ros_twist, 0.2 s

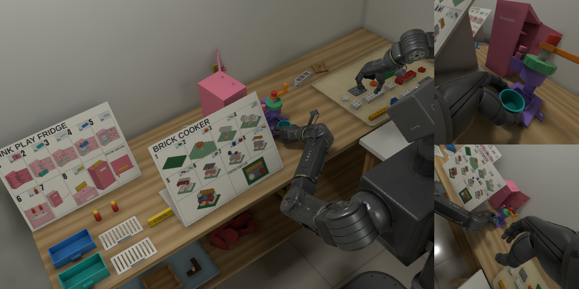R 405 -202 303, 0 0 -100, 90 43 0, 30, tips 12 18 104, 20 60 105, 5 61 105, -8 34 55, -18 33 50. L 650 -62 43, 76 -39 -53, -46 -89 0, 47, tips 13 -8 105, 20 -68 105, 6 -68 105, -8 -35 47, -18 -35 43. Base. Camera -292 710 1178, 63 -32 -70, -54 -84 -10

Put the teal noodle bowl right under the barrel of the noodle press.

right_twist: {linear: {x: 0.000, y: 0.000, z: 0.000}, angular: {x: 0.00, y: 0.00, z: 0.00}}
right_gripper: {position: 0.030}
right_thumb: {thumb_x: 0.000, thumb_y: 0.000, thumb_z: 0.000}
right_index: {index_x: 0.000, index_y: 0.000, index_z: 0.000}
right_middle: {middle_x: 0.000, middle_y: 0.000, middle_z: 0.000}
right_ring: {ring_x: 0.000, ring_y: 0.000, ring_z: 0.000}
right_little: {little_x: 0.000, little_y: 0.000, little_z: 0.000}
left_twist: {linear: {x: 0.056, y: 0.005, z: -0.010}, angular: {x: -0.01, y: -0.04, z: 0.00}}
left_gripper: {position: 0.032}
left_thumb: {thumb_x: 0.000, thumb_y: 0.000, thumb_z: 0.000}
left_index: {index_x: 0.000, index_y: 0.000, index_z: 0.000}
left_middle: {middle_x: 0.000, middle_y: 0.000, middle_z: 0.000}
left_ring: {ring_x: 0.000, ring_y: 0.000, ring_z: 0.000}
left_little: {little_x: 0.000, little_y: 0.000, little_z: 0.000}
cmd_vel: {linear: {x: 0.000, y: 0.000}, angular: {z: 0.00}}
